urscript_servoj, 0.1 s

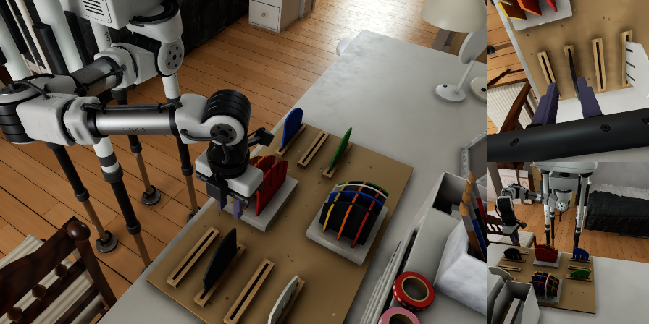R joints 92 99 -77 113 104 -98 -64, 602 -246 205, 0 0 -100, 100 -5 0, 28. Torso joints 566. Base. Camera 828 -584 773, -34 59 -73, 86 51 1
servoj([1.6054, 1.7311, -1.3502, 1.9801, 1.8079, -1.7080, -1.1099])
rq_move(189)
set_torso([0.566])
set_base([0.000, 0.000, 0.0000])

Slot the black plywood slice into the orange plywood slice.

servoj([1.6180, 1.6982, -1.4015, 1.9298, 1.7486, -1.6845, -1.1866])
set_torso([0.565])
set_base([0.000, 0.000, -0.0001])
